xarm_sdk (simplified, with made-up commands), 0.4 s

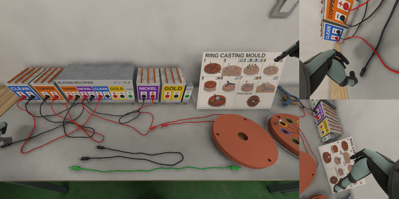R 470 -409 344, 11 -27 -96, 93 36 0, 61, tips 13 -11 103, 13 89 104, 5 37 63. L 400 619 53, -18 43 -89, -93 -37 1, 15, tips 14 -20 90, 14 -59 91, 6 -36 62. Base. Head 0 34. Camera 183 0 507, 70 0 -72, 0 -100 0
right.set_servo_cartesian([470.4, -408.9, 343.5, -180.0, 17.1, 111.3])
right.set_gripper_position(642)
right.move_thumb(12.8, -10.6, 103.2)
right.move_index(13.0, 88.9, 103.9)
right.move_middle(5.0, 36.8, 62.5)
left.set_servo_cartesian([400.2, 619.1, 52.6, 179.6, 27.7, -68.4])
left.set_gripper_position(154)
left.move_thumb(13.9, -20.4, 90.3)
left.move_index(14.0, -59.2, 91.4)
left.move_middle(5.6, -36.1, 62.3)
base.move(0.0, 0.0, 0.0)
head.move(0.0, 34.4)

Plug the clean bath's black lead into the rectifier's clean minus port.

right.set_servo_cartesian([470.6, -409.1, 343.4, -180.0, 17.1, 111.3])
right.set_gripper_position(638)
right.move_thumb(12.6, -10.3, 103.3)
right.move_index(13.4, 89.0, 104.2)
right.move_middle(4.8, 36.4, 63.2)
left.set_servo_cartesian([391.8, 627.3, 49.0, 179.8, 28.2, -64.4])
left.set_gripper_position(155)
left.move_thumb(13.6, -20.3, 90.4)
left.move_index(13.6, -59.2, 91.3)
left.move_middle(5.5, -36.9, 61.6)
